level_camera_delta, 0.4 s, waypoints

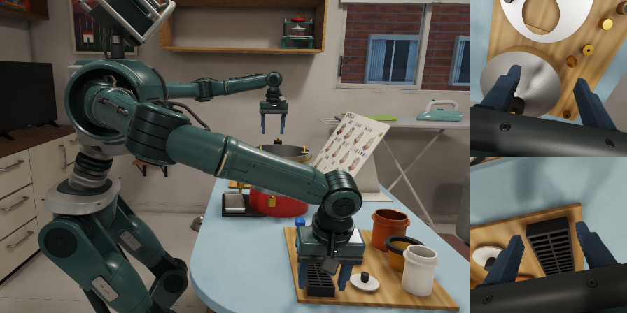R 174 389 593, 1 96 29, -100 0 4, 65. L 159 237 1427, 0 100 0, -100 0 -3, 66. Base. Camera 428, 0 24 97, 100 -2 0

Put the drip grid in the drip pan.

R500500500500500500479 L500500500 B500500500
